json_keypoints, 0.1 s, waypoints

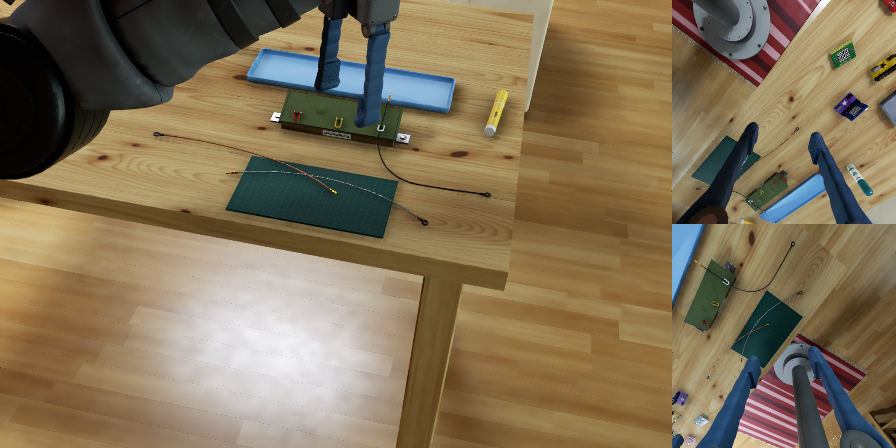R 434 -458 1000, -1 4 -100, -77 -63 -1, 75. L 499 -132 957, 13 -7 -99, 88 47 8, 79. Camera -504 -520 1582, 76 5 -64, 11 -99 5
{"right": {"points": [435.7, -462.1, 1120.3, 471.0, -427.7, 1001.0, 397.6, -488.0, 999.7]}, "left": {"points": [483.8, -123.9, 1075.5, 542.9, -109.1, 960.9, 455.9, -155.3, 952.7]}}

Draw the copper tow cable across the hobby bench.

{"right": {"points": [450.9, -457.3, 1101.0, 473.5, -435.1, 982.1, 425.8, -462.4, 980.6]}, "left": {"points": [484.7, -140.1, 1061.1, 539.1, -153.8, 951.0, 482.2, -164.4, 940.0]}}
